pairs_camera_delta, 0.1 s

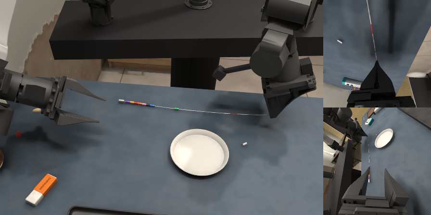R -129 4 625, 86 25 45, -28 96 1, 42. L 248 14 704, 36 80 48, 20 -57 80, 0. Camera 525, 1 -72 -70

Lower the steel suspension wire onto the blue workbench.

R: position x=+0 y=+0 z=+0 rotation rx=+0.0 ry=+0.0 rz=+0.0 | L: position x=+5 y=+2 z=+1 rotation rx=+1.2 ry=-0.9 rz=+0.0
